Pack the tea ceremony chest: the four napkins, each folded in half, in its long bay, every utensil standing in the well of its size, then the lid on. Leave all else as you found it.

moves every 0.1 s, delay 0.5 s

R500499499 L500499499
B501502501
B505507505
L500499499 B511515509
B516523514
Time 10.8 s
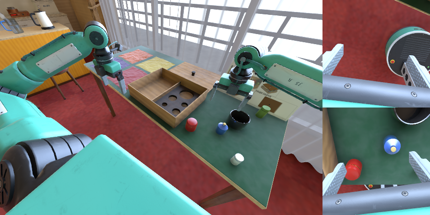C546 R570595346499600500584501445110e624550270 L445583361500600499584500445110e367561323

B521531518
B525538523
B528543526
B531548529
R500499498 B534552531
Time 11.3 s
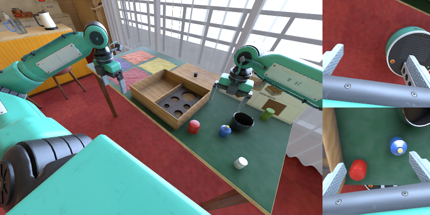C545 R570595346499600500584501445110e624550269 L444583362500600500584500445110e367561323

B537556534
B538559535
B539560536
B539560536
B538558536
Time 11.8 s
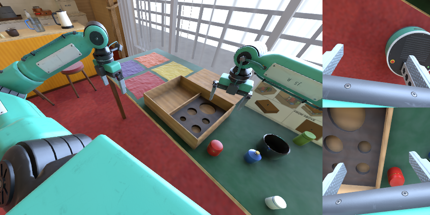C546 R570595346499600500584501445110e625550266 L444583362500600499584500445110e369561322

B536556534
B534553532
B532549529
B529544527
B526538523
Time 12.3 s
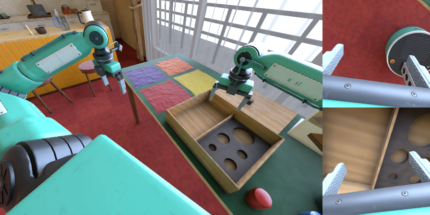C546 R570595346499600499584500445110e626550264 L445583361500600499584500445110e370561321

B521531519
B516524515
B511517511
B506509506
hold
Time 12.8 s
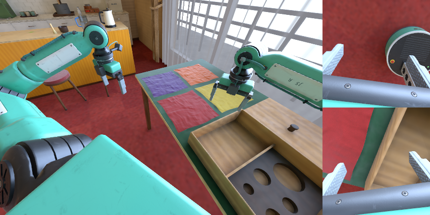C546 R571595345499600499584500445110e626550265 L445583361500600499584499445110e369561321

hold
hold
hold
hold
R500499499
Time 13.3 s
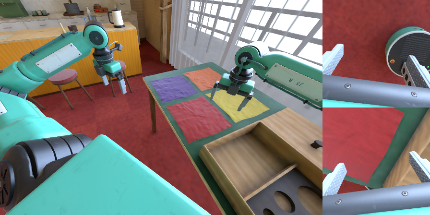C546 R571595345499600499584500445110e625550268 L445583361500600499584499445110e367561322

hold
L500499498
L500500499500499499500
L499502499
L499503499499499499500
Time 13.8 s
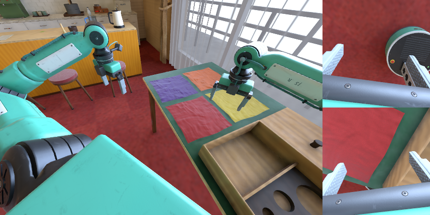C546 R570595346499600499584500445110e624550270 L445583362500600499584500445110e367561323

L499503499499499498500
L499504499499498498500e500506498
L499505499499498498500e500509498
L500506500498498498500e501509500
L500507500498498497500
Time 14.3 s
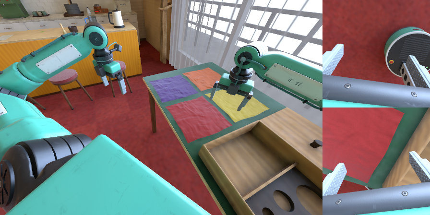C546 R571595346499600500584500445110e624550270 L444584362501600499584499446110e367561322

L501509500498498497500
L502509499498498496500e500512498
L504510499498499496500e502515500
L505511500498499496500e503515501
L507512500497499495500e502514500
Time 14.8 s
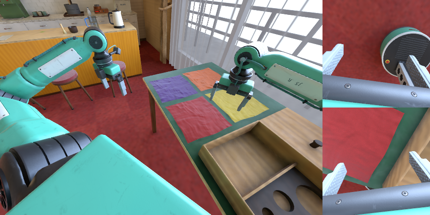C546 R571595346499600500584500445110e624550270 L444588362505600496586494449110e366566321

L509512499497499495500e505517502
L512512499497500495500e505517503
L515513499497501495500e507516505
L517514499497501495500e508517506
L520512499497501494500e511518508
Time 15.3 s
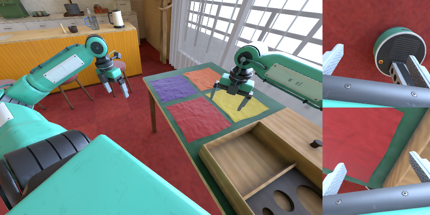C546 R571595346499600500584500445110e624550270 L446594363512599492586485452110e366572320

L522512498497502494500e513520509
L525511498497503494500e516517512
L528510497497504495500e517516514
L531509497498505495500e519515516
L533508496498505495500
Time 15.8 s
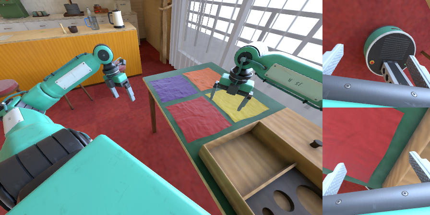C546 R571595346499600500584500445110e624550270 L453601363521597486584474452110e370582322

L535506495498506496500e522513518
L536504495499506496500e526510520
L537503494500507497500e526508520
L537502492500508497500e527505521
L538500492500508498500e528502522
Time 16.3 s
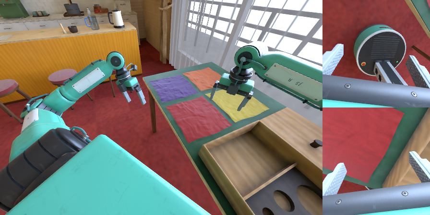C546 R571595346499600500584500445110e624550269 L468607362529593479578464448110e378591328

L537499492501508498500e529499522
L536497491502508499500e529496522
L534497490502508500500e529493522
L533496490503508501500e529488522
L531496490504508501500e528486520
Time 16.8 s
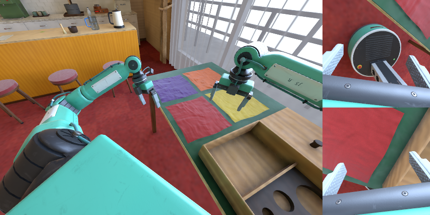C546 R570595346499600500584500445110e624550269 L487610360531591473568459440110e390596338

L529495490504508501500e527486518
L526495491504507502500e526484517
L524495492505507503500e526480517
L521495492506507503500e524478515
L519496493506506503500e523477513
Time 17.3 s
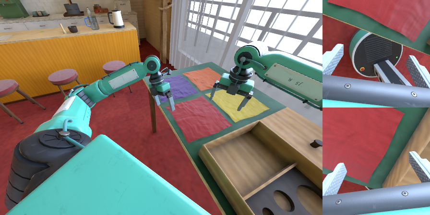C546 R570595346499600499584500445110e624550269 L506609356526592472558462428110e405592350

L516496495506505504500e521476512
L514496496506505504500e520477510
L512496497506505504500e519478508
L510496498506504504500e517477507
L508497499506503504500e515478506
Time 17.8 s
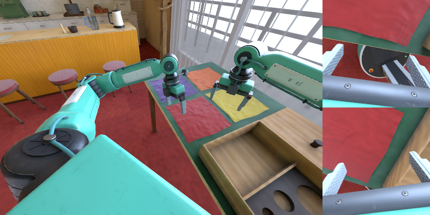C546 R570595346499600499584500445110e624550269 L519607352518596477550471418110e419582359

L507496500506503503500e513478505
L506496501505503503500e512480503
L504496501505502503500e512482503
L503497501505501503500e510482502
L502499501504501503500
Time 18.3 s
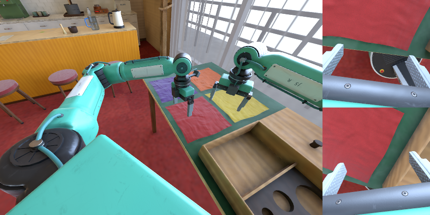C546 R570595346499600499584500445110e624550270 L525606351509599487544484412110e428570364

L503496502503501502500e507488501
L501498501503501502500e505490501
hold
L500498500502500501500e504494500
hold
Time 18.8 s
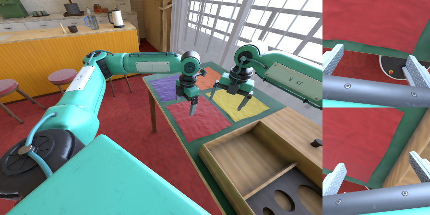C546 R570595346499600499584500445110e624550269 L528604352503600496541495409110e434559366

hold
hold
hold
hold
hold
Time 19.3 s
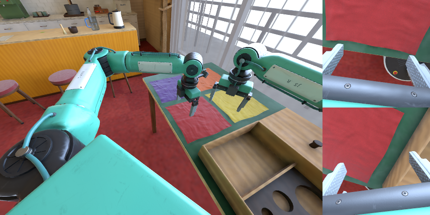C546 R570595346499600500584500445110e624549270 L528604353500600500540500409110e436554366

hold
L500499498
L500498497
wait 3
R501501503500503500495 L501500499500501500495
R502504508500506500485 L501501499500501500485
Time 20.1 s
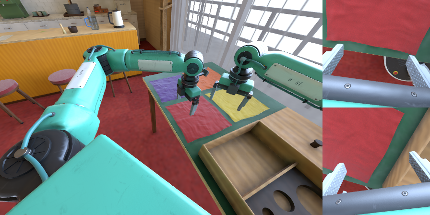C546 R570595346499600500584500445110e624550269 L528604353500600500541500409110e436553366

R503507513500509500500 L500502499
R504509518500512500485 L500503499500500500485
R504512524501515500500 L500504499
R505514528501518500485 L500505499500500500485
R505515529500519499500 L500505499
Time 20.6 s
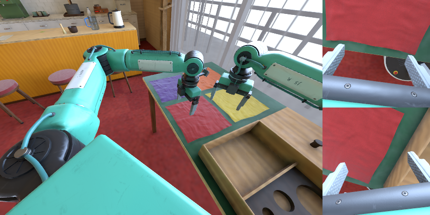C546 R570595347499600499582500443096e623550270 L528604353500600500540500408097e436553366

R505515529500519499490 L500505498500500500490
R505513525501517499500 L500504498
R504510521501514500495 L500503499500500500495
R503507515501511500500 L501502499
R502505510501508500500
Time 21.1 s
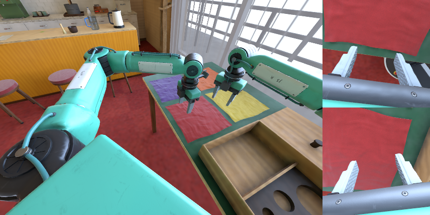C546 R573602359499600499564500423065e617552276 L528606353500600500540500408065e436555366

R502502505 L500500498
hold
hold
R500499498
hold
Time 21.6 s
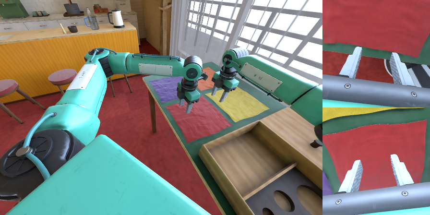C546 R575608371500600499542500409050e607555283 L528608353500600500540500408050e437556366

hold
R500499498
R500498497
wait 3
R501506499 L500506499
R501514499 L500514498
